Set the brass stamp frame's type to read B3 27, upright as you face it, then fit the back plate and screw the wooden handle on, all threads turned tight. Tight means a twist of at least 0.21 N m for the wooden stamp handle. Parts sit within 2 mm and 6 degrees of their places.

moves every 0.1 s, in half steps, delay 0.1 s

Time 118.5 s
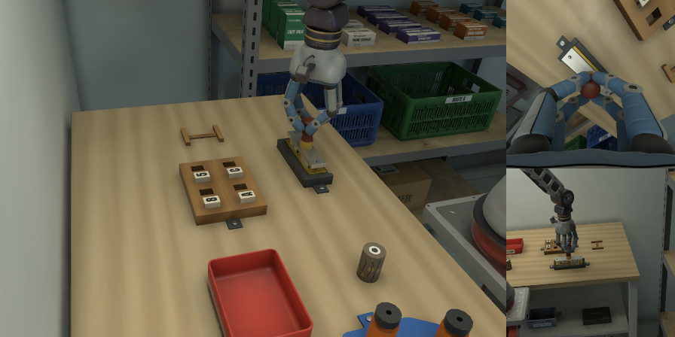C534 R534601438500600500419500559001t520492645i518510646m482508645r482491645e589470403

R498500499500610500500t499506497i500488495m500490496r500512495
R498502499498610501500
R500502500498610501500
R500502500500612500500t498506498m500491496r500511496
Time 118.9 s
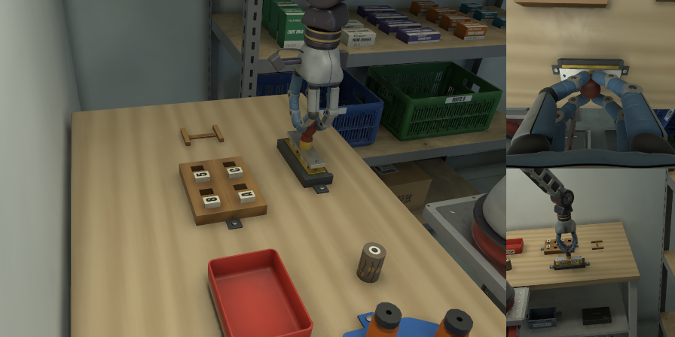C534 R534601438500600500475500597002t520492645i518510646m482508645r482491646e589470403

R498502501500612500500i500489495
R498502501501604502500
R498502501501568502500t499505498i500490496m500492497r500509496
Rt499504498i500491496m500493497r500508497
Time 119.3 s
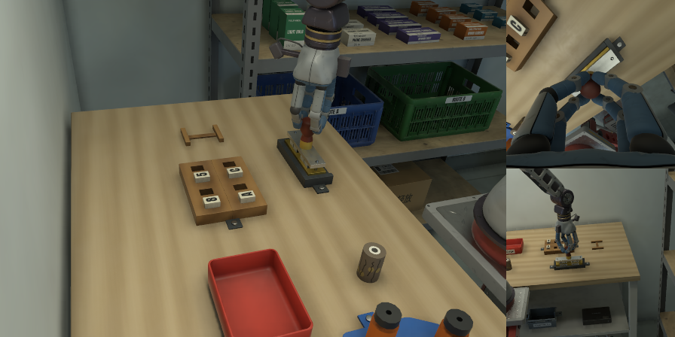C534 R534601438500600500549500587002t520492646i518510646m482508645r482492646e589470403

Rt499503499i500492497m500494498r500507498
Ri500493497m500495498r500506498
R498502501500508500500i500494498m500495499r500505498
R498502501500526500500t499502499m500496499
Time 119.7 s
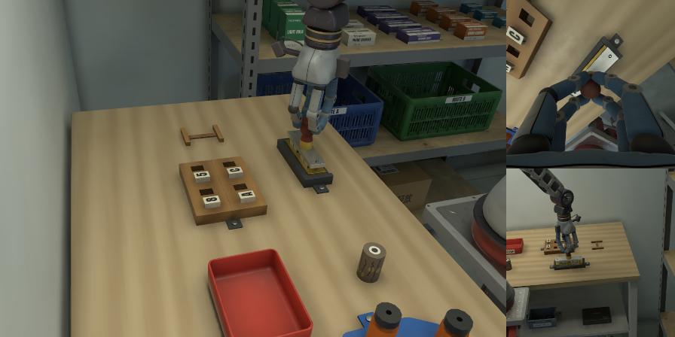C534 R534601438500600500552500586002t520492646i518510646m482509646r482492646e589470403

R498502501500546500500i500495498m500496499r500504499
R498502501501558502500m500497499r500503499
R498502501501558502500t499502500i500496499
R498502501500540500500
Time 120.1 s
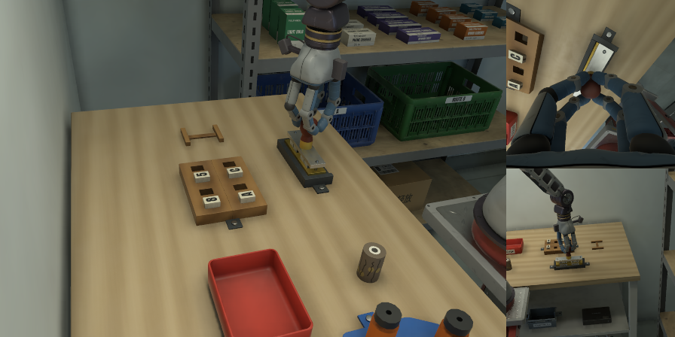C534 R534601438500600500574500567003t520491646i518510646m482509646r482492646e589470403

R498502501500520500500
Rt499501499m500497499r500502499
Ri500497499r500501500
Rt499501500i500498500m500498500
Rt500501500i500499500m500499500r500501500
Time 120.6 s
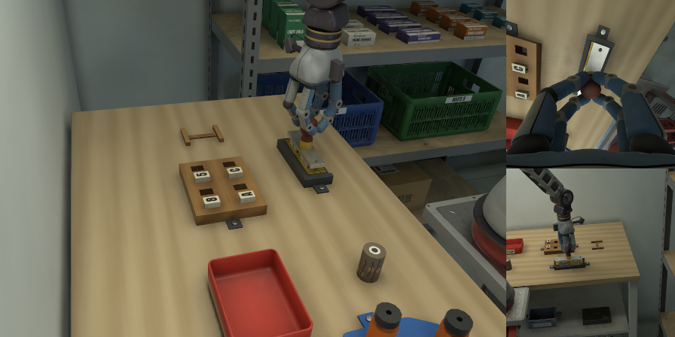C534 R534601438500600500581500559003t520491647i518510646m482511646r482493646e590470402

Rt500500501i500501500m500501500r500499500
Rt500499500
Ri500502500m500501500r500498500
Rt500498500m500501500r500497500
Rt500496500i500504500m500503500r500495500
Rt499491500i500509501m500508500r500489501
Rt499489500i500514500m500513500r500484501
Ri500512500m500512500r500484501
